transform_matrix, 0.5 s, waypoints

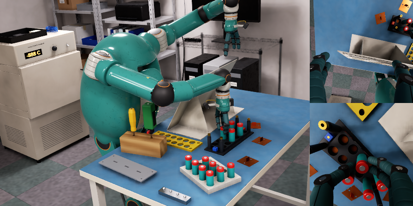R 479 2 67, 0 1 -100, -62 78 1, 26, tips 0 -22 146, 12 21 147, -12 22 147. L 400 330 333, 0 0 -100, 0 -100 0, 126, tips 0 75 145, 12 -74 147, -12 -74 147. Base. Camera 1053 -1454 793, -50 79 -35, 86 50 -8
right matrix: -0.784 -0.620 -0.003 0.479 -0.620 0.784 0.013 0.002 -0.005 0.012 -1.000 0.067; gripper: 0.026; thumb: 0.000 -0.022 0.146; index: 0.012 0.021 0.147; middle: -0.012 0.022 0.147
left matrix: 1.000 -0.001 -0.001 0.400 -0.001 -1.000 -0.004 0.330 -0.001 0.004 -1.000 0.333; gripper: 0.126; thumb: 0.000 0.075 0.145; index: 0.012 -0.074 0.147; middle: -0.012 -0.074 0.147
base: 0.000 0.000 0.000

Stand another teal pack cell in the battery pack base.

right matrix: -0.800 -0.600 0.000 0.483 -0.600 0.800 0.013 -0.027 -0.008 0.011 -1.000 0.113; gripper: 0.028; thumb: 0.000 -0.023 0.146; index: 0.012 0.022 0.146
